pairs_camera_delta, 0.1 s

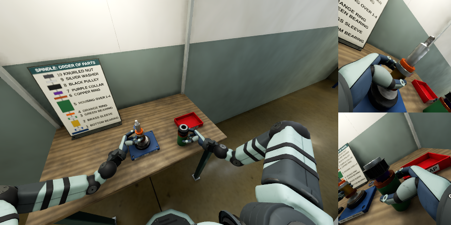R 83 132 640, -99 9 12, 2 -69 72, 58, tips 14 3 105, 19 74 105, 5 74 105, -8 36 47. L -159 121 603, 86 -32 39, 51 59 -63, 37, tips 13 -13 105, 20 -63 106, 5 -62 105, -8 -34 56. Base. Camera 603, 0 -73 -69

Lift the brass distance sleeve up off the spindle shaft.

R: position x=+0 y=+0 z=+0 grip=+15 thumb thumb_x=-1 thumb_y=-7 thumb_z=+0 index index_x=+1 index_y=+11 index_z=+0 middle middle_x=+0 middle_y=+9 middle_z=+0 ring ring_x=+0 ring_y=-1 ring_z=+4 | L: position x=+0 y=+0 z=+0 grip=-6 thumb thumb_x=+0 thumb_y=+1 thumb_z=+0 index index_x=+0 index_y=+6 index_z=+0 middle middle_x=+0 middle_y=+5 middle_z=+0 ring ring_x=+0 ring_y=+0 ring_z=+0 | base forward=+0 left=+0 turn_left=+0.0
